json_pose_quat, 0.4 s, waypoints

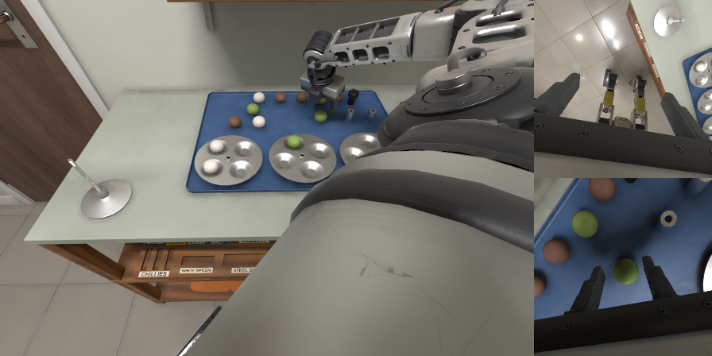R 337 -644 61, 1 -43 -90, -100 -2 0, 52. L 461 108 434, 0 0 -100, 0 -100 0, 110. Base. Head -51 52. Camera 87 -58 480, 39 -48 -79, -78 -63 0
{"right": {"position": [0.337, -0.644, 0.061], "rotation": [0.154, 0.697, -0.683, 0.156], "gripper": 0.052}, "left": {"position": [0.461, 0.108, 0.434], "rotation": [0.000, 1.000, 0.000, 0.000], "gripper": 0.110}, "base": [0.000, 0.000, 0.000], "head": [-0.890, 0.908]}

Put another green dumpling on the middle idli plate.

{"right": {"position": [0.337, -0.641, 0.032], "rotation": [0.150, 0.700, -0.680, 0.156], "gripper": 0.046}, "head": [-0.893, 0.906]}
